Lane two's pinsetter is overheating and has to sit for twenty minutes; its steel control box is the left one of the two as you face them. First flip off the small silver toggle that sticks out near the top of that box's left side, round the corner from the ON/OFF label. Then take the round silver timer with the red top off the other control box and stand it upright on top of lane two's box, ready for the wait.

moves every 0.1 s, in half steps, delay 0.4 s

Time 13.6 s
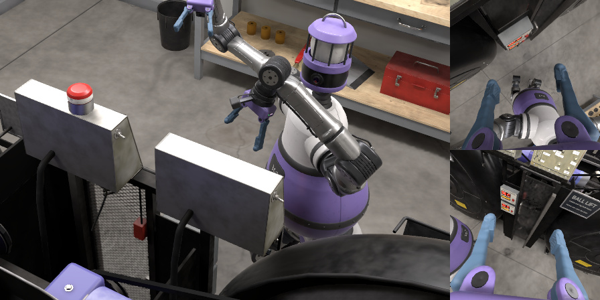C540 R484791742481540410402501522100e512842819 L522790609468595500433478571100e596787581

hold
R500496500 L500496500
R500488500e500488500 L500488500e500488500
R500476500e501474502 L500476500e502474499
R502464499e501464502 L500464500e500462500
R502454499e496456497 L500454500e498458501
R500448500e495452494 L500448500e496454505
R498450501e495454496 L500452500e497456504
R498458501e499458498 L500458500e499458503
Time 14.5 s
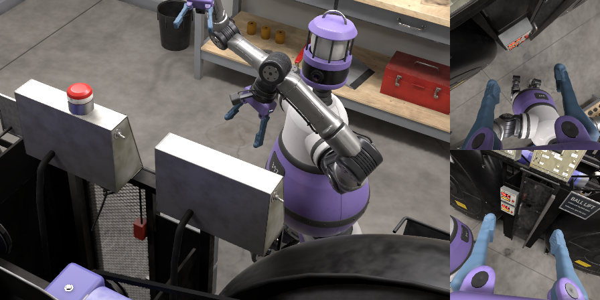C540 R484786741481540410402501522100e512836819 L522785609468595500433478571100e596782582

R500464500e501462502 L500462500e500462500
R500462500e501462502 L500462500e500462500
R500462500e501462502 L500464500e501462497
R500460500e500460500 L500460500e500460500
R500462500e501462502 L500462500e500460500
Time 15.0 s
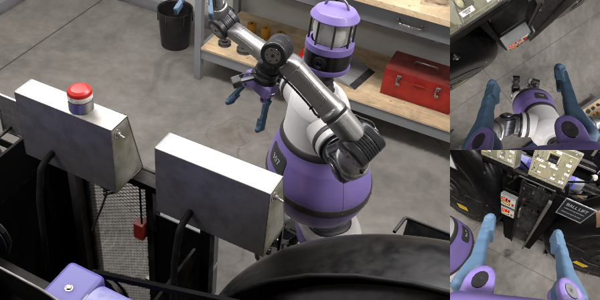C540 R484773741481540411402501521100e511824818 L522772609468595500433478571100e595770583

R500460500e500460500 L500460500e500460500
R500458500e500460500 L500460500e500460500
R500462500e500460500 L500460500e500460500
R500464500e501462502 L500462500e502460499
R500464500e502462504 L500464500e501460497
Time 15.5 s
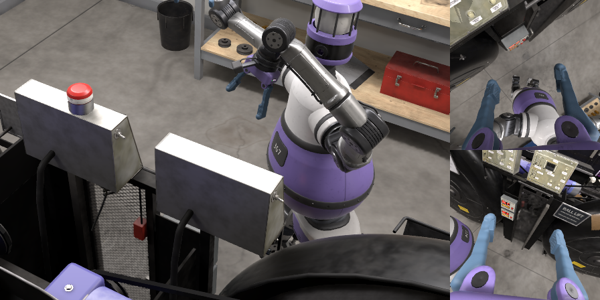C540 R484762741481540410402501521100e511813818 L522761609468595500433478571100e595759582

R500468500e505464506 L500470500e503464494
R500478500e506474508 L500480500e503472494
L500490500
hold
hold
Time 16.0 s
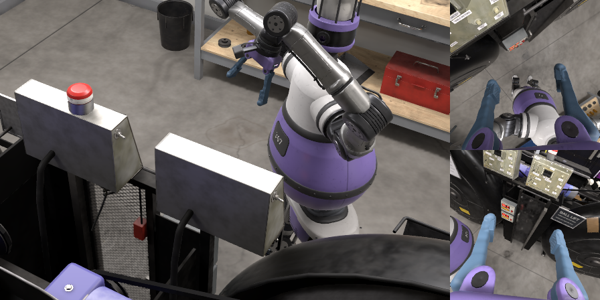C540 R483752741481540411402501522100e512802819 L522751609468595500433478571100e596748582

hold
hold
L509500482496506502460
L518500461491512505460
L529500440486518507460
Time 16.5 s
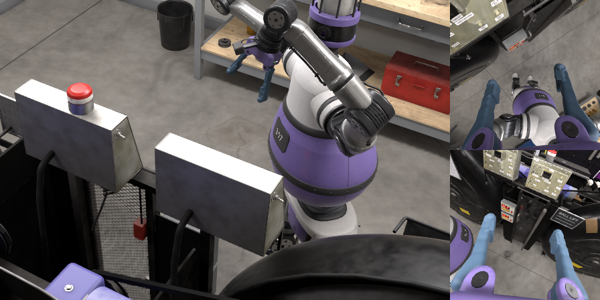C540 R483751741481540410402501522100e512801820 L521750609468595500433478571100e596747581

L535500425482524509460
L539500419481526510460
L539500419478528509460
L539500419478528509460e541540470
L539500419481526510460e539542471
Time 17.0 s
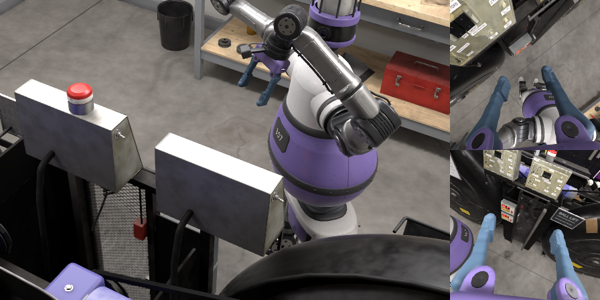C540 R484751741481540410402501521100e512801820 L527750597463593495444482581060e602753575

L538500417481526510464e523552466
L538500417478526509500
L536502418480526508500
L537500420480526508500
L535500416478526509500
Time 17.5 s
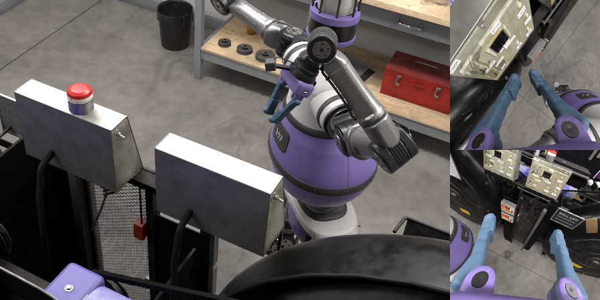C540 R484750742481540410402501521100e512801819 L538750574451587489469494595003e612766565

L531502412479528511500
L521504406481528510500e501538484
L512506401480526508500e488534486
L502510400480522508500
L494510402481520508500
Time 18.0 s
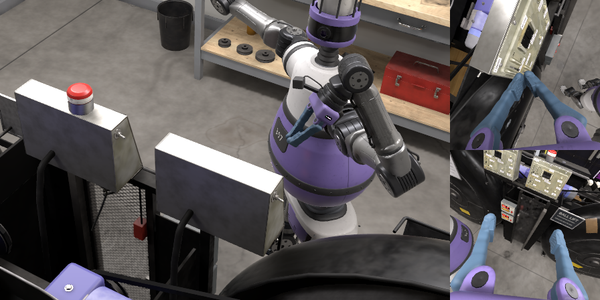C540 R484750742481540410402501521100e512801820 L548750551440579487494512599000e617778559

L486510408484518508500
L479510416488516506500
L477508435491512505500
L480506458493506504500
L490502481495502503500
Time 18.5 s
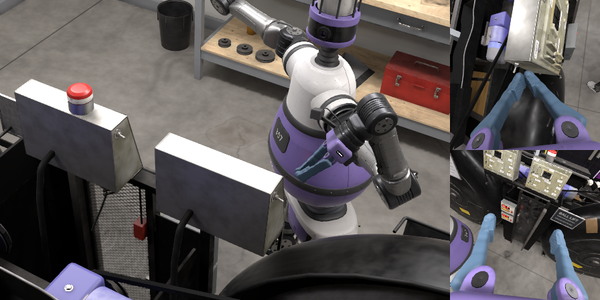C540 R484750741481540410402501521100e512801819 L548753524431572489513528595000e615783557

L497498495
hold
hold
L498500501
hold
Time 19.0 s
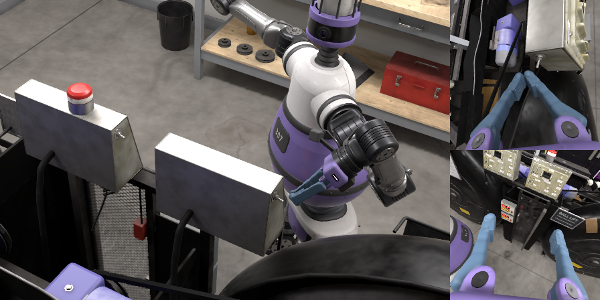C540 R484750741481540410402501522100e512801819 L545755513429569489519533592000e612781557

L491506500
L478518498
L466530495
L459536495501500497500
L469528501
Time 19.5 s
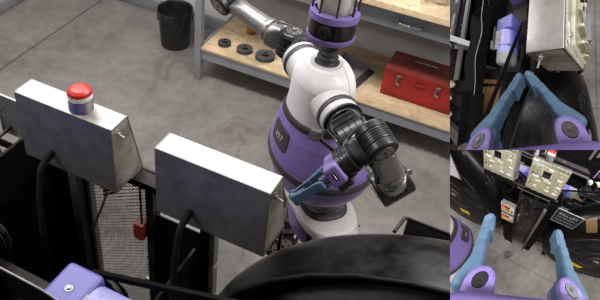C540 R484750742481540410402501522100e512801819 L544755513429569489518534592000e612782557

L487516509
L501506515
L509500518
L510500519
L511498521
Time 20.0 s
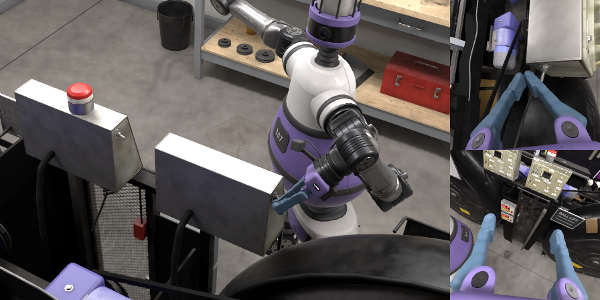C540 R483751741481540410402501521100e512801819 L536762513430570489519533592000e611785556

L515494519
L528488524500502500500
L542480528
L554472535
L555462545
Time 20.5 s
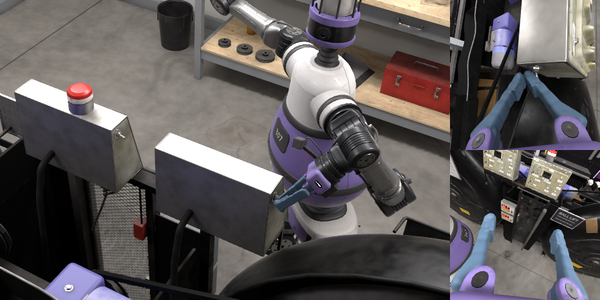C540 R483751741481541411402501521100e512801819 L538763516429570489518533593000e613788555

L546458541e514486506
L533464537
L523468535
L515476528
L506490515
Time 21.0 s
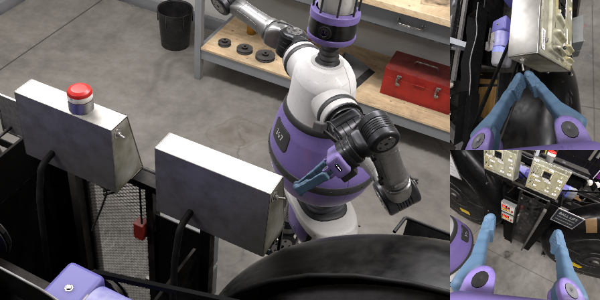C540 R484750742481540410402501522100e512801819 L550755524429570489519534592000e617787556

hold
hold
hold
L484494513502498504540
L467490527504496507540
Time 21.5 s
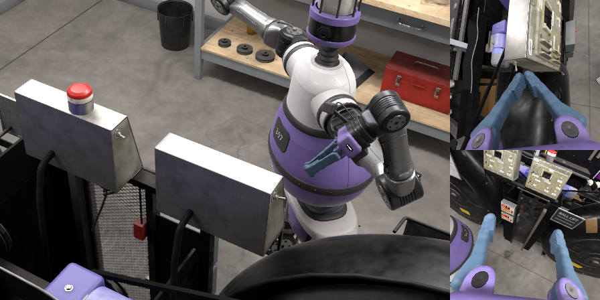C540 R483750742481540410402501521100e512801819 L553750530429570489519533592000e617785557

L446486539506494511540
L433482549506492512540
L424480558509492513540
L421480560510492515540
L417484557508492516535
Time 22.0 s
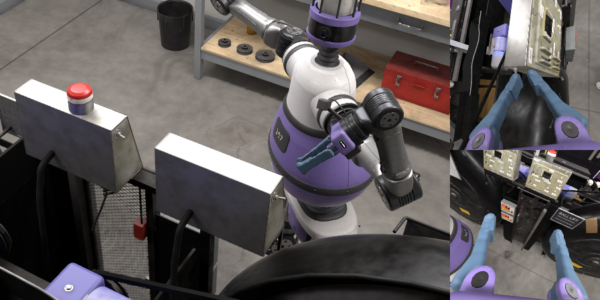C540 R484750741481540411402501522100e512801819 L547748535426567489514532594037e616784557

L416486555507492514500e480482506
L415488553507492514500e479478507
L415488553507492514500
L413492550507492514500
L412494548507494514500
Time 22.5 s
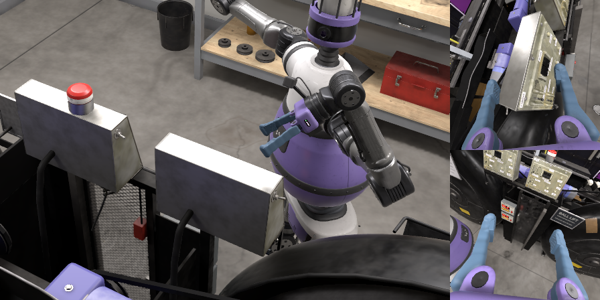C540 R484750741481540411402501522100e512801819 L524743551419558487503525597100e610780558

L411496546506494512500
L410500547506494512500
L409502546506494512500
L410502543506494511500e452474521
L409502541506494511500
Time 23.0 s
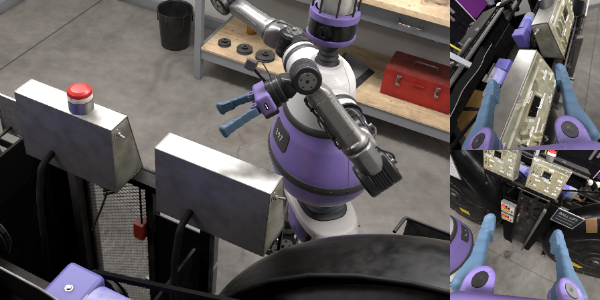C540 R484750741481540411402501522100e512801820 L500741565414548485493518598100e600774560

L410502543506494512500
L410502543506494512500
L410502543506494511500
L410502543506494511500
L410502543506494511500
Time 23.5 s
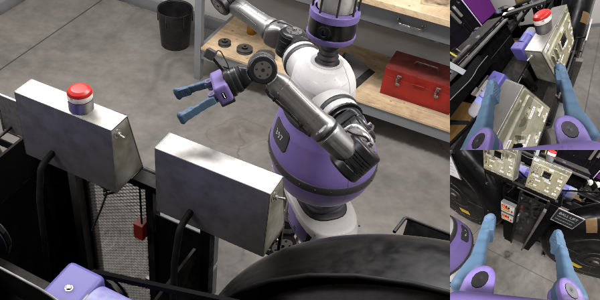C540 R484750741481540410402501522100e512801820 L474742577410540482485511598100e585768566

L415502540506494511500
L422502536506494511500e446488548
L441500529505494509500e459490542
L461498520501496506500
L480500508500498504500
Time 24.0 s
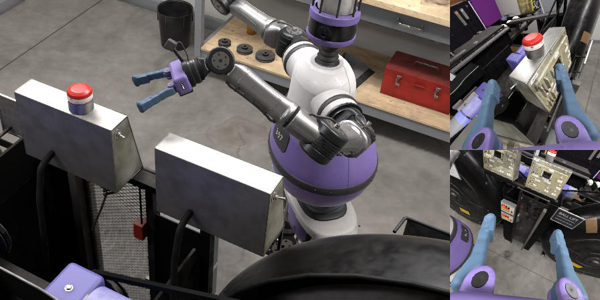C540 R483750741481540411402501522100e512801820 L449743589408533479479503598100e566764578

L494500501501500502500
hold
hold
L482506496
L460512489
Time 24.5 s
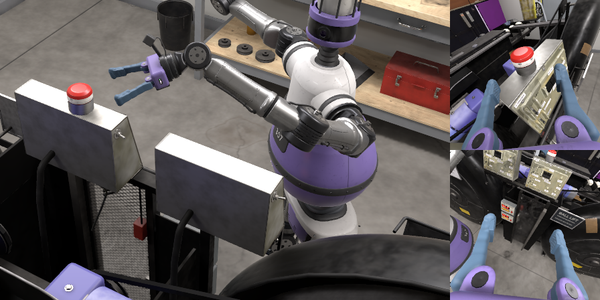C540 R483750741481540410402501522100e512801819 L439743594407529477476500597100e559763585

L437520483
L424524481
L430524483
L443516487
L459510490
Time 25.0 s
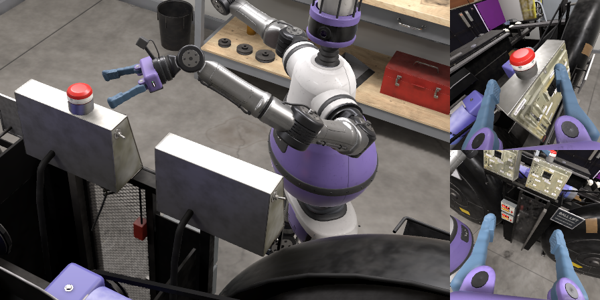C540 R484750741481540411402501522100e512801819 L431745591407530477476500597100e553765589

L471508492
L486504494
L495502498
hold
hold
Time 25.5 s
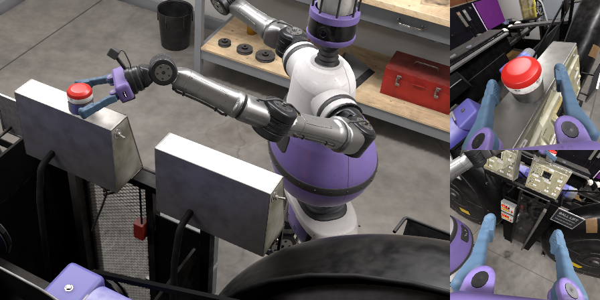C540 R483750741481540411402501522100e512801819 L417750588407530477476500597100e540770604

L500500500500500500460
L500500500500500500460
L502500499500500500460
L502498499500500500460
L500498500500500500460
L499498503500500500490
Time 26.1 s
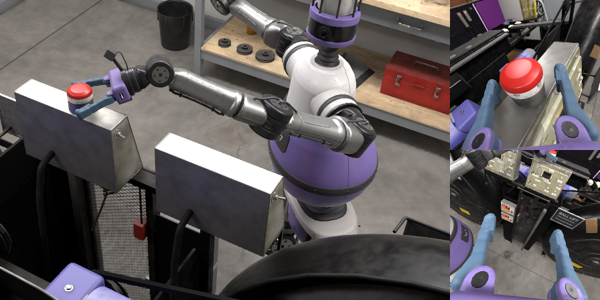C540 R483750742481540410402501522100e512801819 L416750588407530477476500597096e539770605

L501496502500500500490
L511484499500500500490
L519472497
L521468496
L517470498
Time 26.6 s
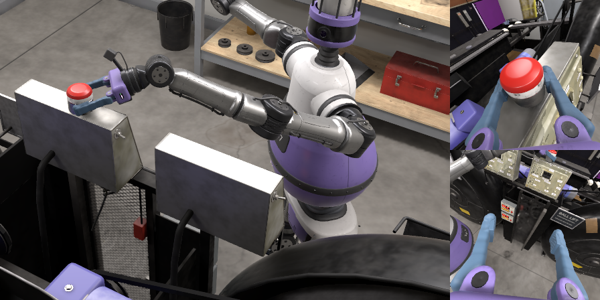C540 R483751741481540410402501522100e512801819 L416750588407530477476500597059e539770605

L511480499
hold
hold
L500500500
L504500498
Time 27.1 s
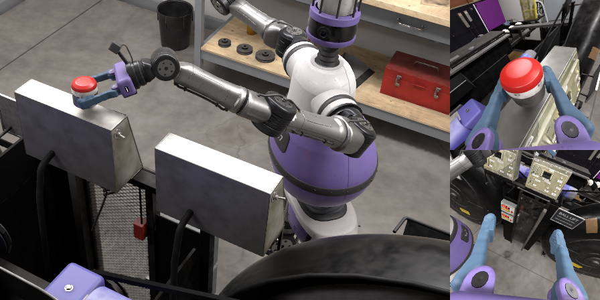C540 R484750741481540410402501521100e512801819 L420743587407530477476500597059e541767605

L518498491500498500500
L539496480500494500500
L562498463500492500500
L580500454500490500500
L588500449500488500500
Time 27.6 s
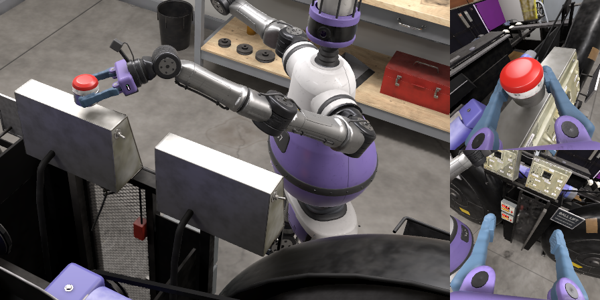C540 R483751742481540410402501521100e512801819 L421743587407530477476500597059e543766602

L589498451502486499500
L590498448502486499500
L590498448499486498500e576498451
L592500447499486498500
L592498447502486499500
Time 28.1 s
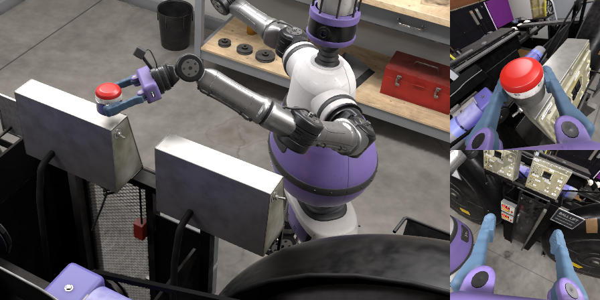C540 R484750741481540410402501521100e512801820 L441743575410529468466500594059e562765580

L590498448502486499500
L592498447499486498500
L592498447499484498500
L590498448502486499500
L581500453502488499500
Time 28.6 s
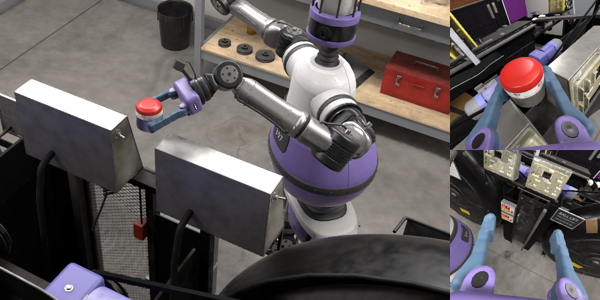C540 R484750741481540410402501521100e512801820 L466743561415529456454500589059e582767568

L571504458500490500500
L554516469e544524484
L540524477
L524522485500498500500
L512520494
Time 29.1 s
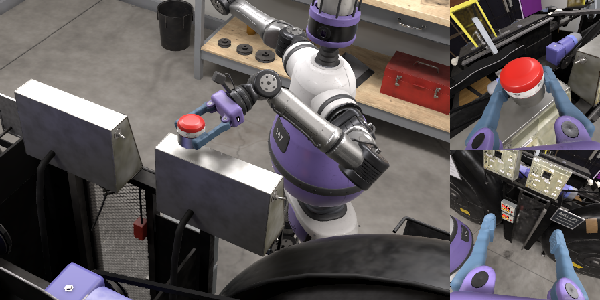C540 R484750741481540410402501521100e512801820 L490743547421530446444500583059e598774560

L504518498
L500516500
L500508500
hold
hold
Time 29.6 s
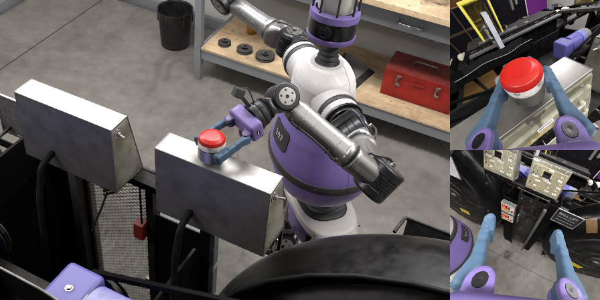C540 R483750741481540410402501521100e512801820 L498749543422529444442500581059e604780557

hold
L500504500499500498540
hold
hold
hold
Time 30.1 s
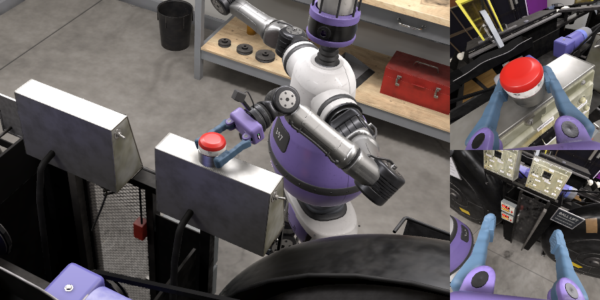C540 R484750742481540410402501521100e512801820 L498750543422529444442499581059e604780557

hold
hold
L507496505
L521492514
L537486528
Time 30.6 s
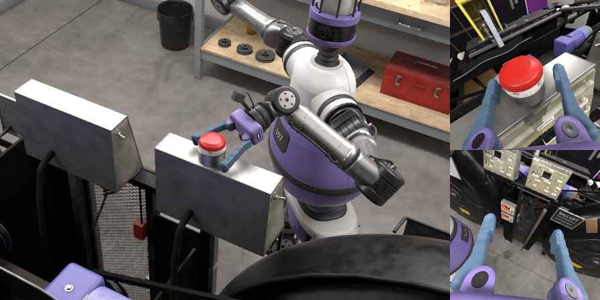C540 R484750741481540410402501522100e512801820 L498751543422529444442500581100e604780557

L552480538
L561478547
L565484556
L566486560
L563488560502500499500
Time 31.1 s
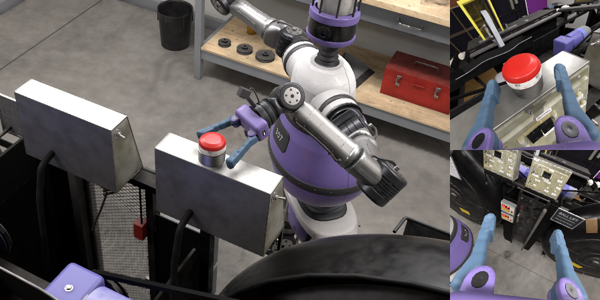C540 R483750741481540410402501521100e512801820 L504748547422529444442500581100e607781557

L554490551
L537494537
L521496523
L509498509
hold
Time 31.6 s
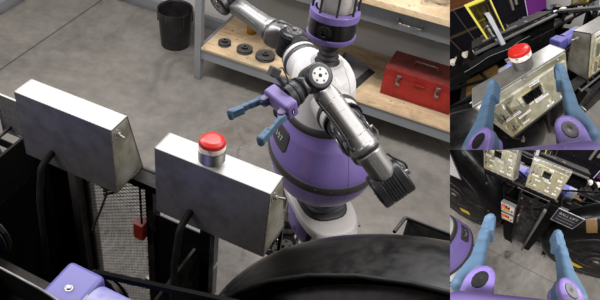C540 R484750741481540410402501521100e512801820 L522744563422529444442500581100e612781557

hold
hold
hold
hold
hold
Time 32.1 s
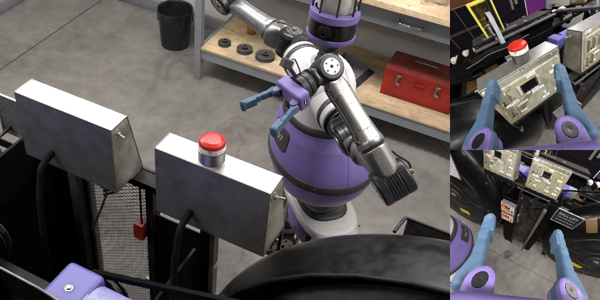C540 R484750741481540410402501521100e512801820 L526743567422530444442500581100e613781558

hold
hold
hold
hold
hold
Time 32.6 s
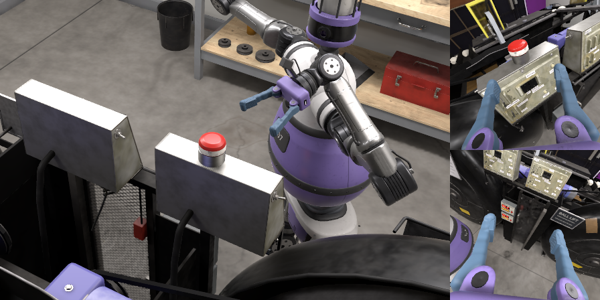C540 R484750741481540410402501521100e512801820 L526743567422530444442500581100e613781558

hold
hold
hold
hold
hold
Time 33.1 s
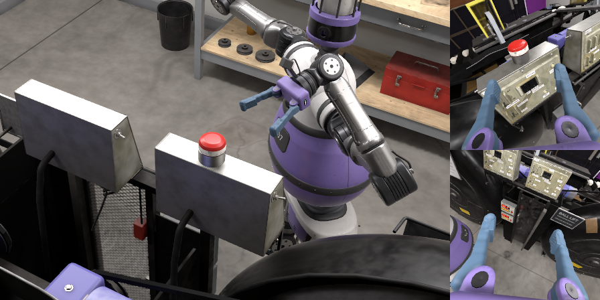C540 R484750741481540410402501522100e512801820 L526743567422530444442500581100e613781558

hold
hold
hold
hold
hold
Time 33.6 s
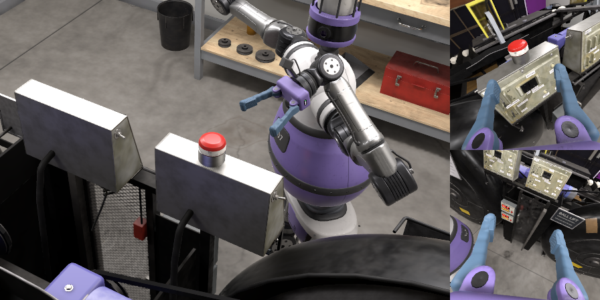C540 R484750741481540410402501522100e512801820 L526743567422530444442500581100e613781558

done
